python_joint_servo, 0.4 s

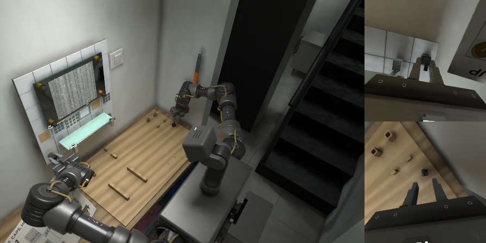R joints 98 65 -119 79 -60 -2 -45, 530 -606 104, 19 -11 -97, -49 -87 0, 36. L joints 105 17 -128 99 -25 -63 -30, 733 125 278, 97 -5 -25, 6 100 0, 21. Torso joints 766. Base. Camera -57 506 1315, 31 -64 -70, -84 -54 12
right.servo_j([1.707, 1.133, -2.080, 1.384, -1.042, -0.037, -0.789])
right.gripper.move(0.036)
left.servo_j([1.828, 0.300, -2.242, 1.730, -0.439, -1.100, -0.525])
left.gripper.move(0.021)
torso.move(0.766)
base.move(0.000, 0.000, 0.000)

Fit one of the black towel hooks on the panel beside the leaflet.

right.servo_j([1.705, 1.132, -2.080, 1.381, -1.040, -0.036, -0.790])
left.servo_j([1.808, 0.302, -2.231, 1.675, -0.382, -1.065, -0.597])
left.gripper.move(0.011)
